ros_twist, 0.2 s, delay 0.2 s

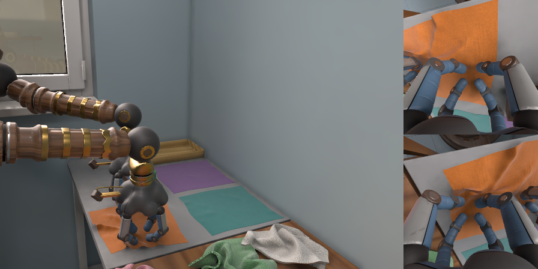R 375 -301 800, 9 19 -98, 92 35 15, 37, tips 0 -31 175, 26 0 173, 0 25 174, -26 0 173. L 428 -162 800, -8 -20 -98, -40 90 -15, 35, tips 0 29 175, 26 0 173, 0 -25 174, -25 0 174. Base. Camera -47 -1023 1341, 63 72 -30, 76 -65 3

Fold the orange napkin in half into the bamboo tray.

right_twist: {linear: {x: 0.002, y: -0.010, z: -0.001}, angular: {x: -0.09, y: 0.04, z: 0.00}}
right_gripper: {position: 0.041}
right_thumb: {thumb_x: 0.000, thumb_y: 0.016, thumb_z: -0.001}
right_index: {index_x: -0.012, index_y: 0.000, index_z: 0.002}
right_middle: {middle_x: 0.000, middle_y: -0.013, middle_z: 0.002}
right_ring: {ring_x: 0.012, ring_y: 0.000, ring_z: 0.002}
left_twist: {linear: {x: 0.005, y: 0.003, z: -0.001}, angular: {x: 0.06, y: -0.07, z: 0.00}}
left_gripper: {position: 0.030}
left_thumb: {thumb_x: 0.000, thumb_y: -0.011, thumb_z: -0.003}
left_index: {index_x: -0.011, index_y: 0.000, index_z: -0.002}
left_middle: {middle_x: 0.000, middle_y: 0.008, middle_z: -0.002}
left_ring: {ring_x: 0.007, ring_y: 0.000, ring_z: -0.002}
cmd_vel: {linear: {x: 0.000, y: 0.000}, angular: {z: 0.00}}
